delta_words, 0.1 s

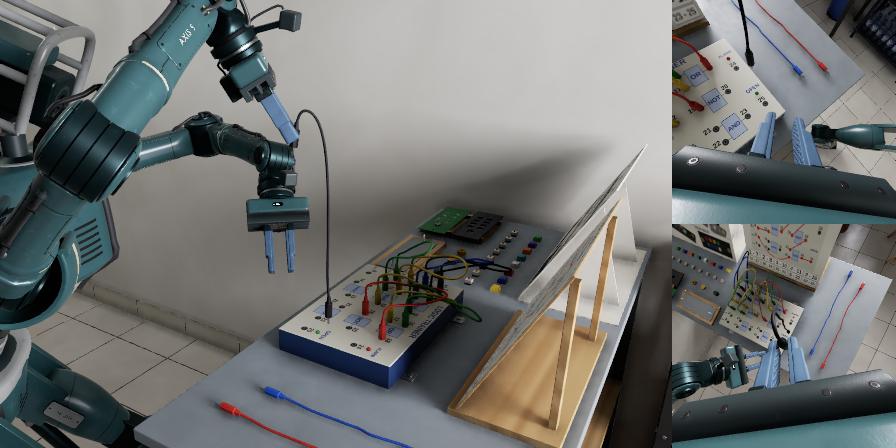R -67 195 881, 49 87 6, 11 0 -99, 11. L -95 458 989, 9 76 -64, -99 1 -14, 22. Base. Camera 600, 0 36 93, 100 0 0

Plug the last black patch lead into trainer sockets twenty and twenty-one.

R left 9 down 1 away 27 ccw 1 close 11 L right 0 B500500500
